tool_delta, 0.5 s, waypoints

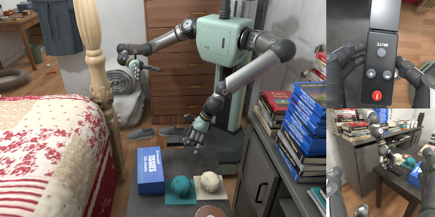R -96 533 1231, 69 7 -72, -71 -12 -70, 126, tips 0 -75 145, 23 74 147, 0 74 147, -23 74 147. L 108 772 931, -46 89 -1, -2 0 100, 44, tips 0 31 145, 23 -30 147, 0 -31 146, -23 -84 143. Camera 1452, -2 53 85, 100 3 0

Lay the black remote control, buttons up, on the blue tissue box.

R500500499500500500500 L564475471517502470485t500474491i500523494m500522494r500495497
